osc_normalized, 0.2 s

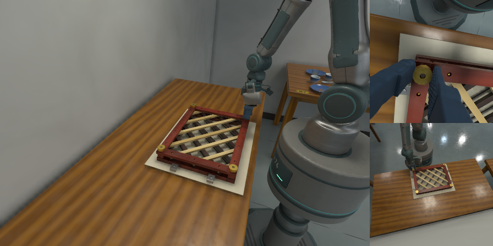R 249 -228 76, 4 9 -100, 49 86 10, 26. Base. Camera 571 569 576, -3 -83 -56, -100 3 2

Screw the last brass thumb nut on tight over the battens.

[0.023, -0.022, -0.001, -0.011, 0.007, -0.620, 0.62, 0.000, 0.000, 0.000]
